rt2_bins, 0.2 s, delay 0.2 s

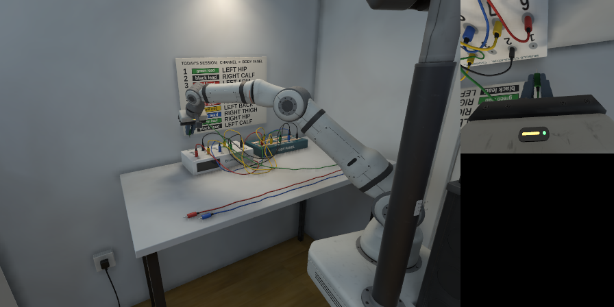R 683 501 175, 62 15 -77, -20 98 2, 13. Base. Camera -399 573 427, 92 -22 -32, -24 -97 -4

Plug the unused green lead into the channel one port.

0 128 128 114 128 128 128 255 128 128 128
